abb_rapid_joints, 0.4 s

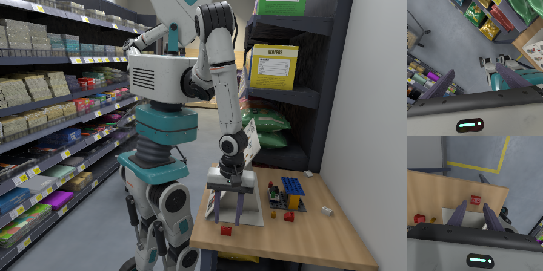R joints 40 143 -128 126 -44 14 -118, -48 -480 47, 10 9 -99, -68 74 0, 50. L joints 139 66 -91 121 133 -115 65, 270 280 409, 0 0 -100, 0 -100 0, 128. Torso joints 396. Base. Camera -581 -958 520, 63 72 -29, 76 -65 5
T_ROB_R: MoveAbsJ [40.0,142.7,-128.5,125.9,-44.3,14.2,-118.1], vmax, fine, tool0;
T_ROB_R: g_MoveTo 50.0;
T_ROB_L: MoveAbsJ [138.8,65.8,-90.7,121.3,133.0,-114.8,65.4], vmax, fine, tool0;
T_ROB_L: g_MoveTo 128.0;
Set_torso [396.5];
Set_base [0.0,0.0,0.0];

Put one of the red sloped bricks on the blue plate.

T_ROB_R: MoveAbsJ [41.9,139.0,-131.2,124.2,-44.8,11.3,-117.5], vmax, fine, tool0;
T_ROB_L: MoveAbsJ [138.8,65.9,-90.7,121.3,132.9,-114.8,65.3], vmax, fine, tool0;
Set_base [-0.2,0.0,0.0];
